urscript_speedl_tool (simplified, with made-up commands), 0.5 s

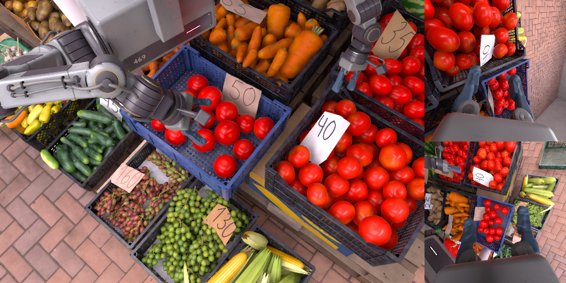R -66 737 385, 55 83 12, -14 24 -96, 72. L 347 1036 649, -22 84 -50, -85 -42 -33, 50. Base. Camera 1671, -6 91 41, 100 6 0

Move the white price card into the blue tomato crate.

right: speedl(in_tool([0.000, 0.000, 0.000, 0.00, 0.00, 0.00]), a=5)
right: rq_move(0)
left: speedl(in_tool([-0.008, -0.048, 0.120, -0.18, 0.14, -0.13]), a=5)
left: rq_move(78)
set_base([0.000, 0.000, 0.000])
